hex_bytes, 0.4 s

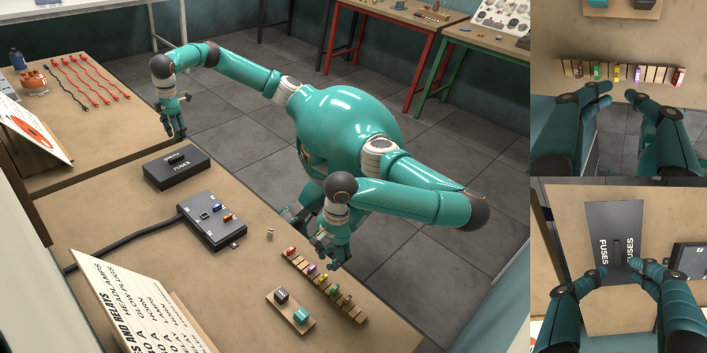R -266 689 995, 5 100 -6, 70 -8 -71, 27, tips 0 -23 146, 12 22 147, -12 22 147. L 204 740 552, 5 100 -6, -67 7 74, 16, tips 0 17 145, 12 -16 146, -12 -16 147. Base. Camera 1641, 4 65 76, 100 -6 0

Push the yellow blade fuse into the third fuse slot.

800800800800800800C878008008008008008008008008007E479F809800800800DEE800800800800800800800800800800800800
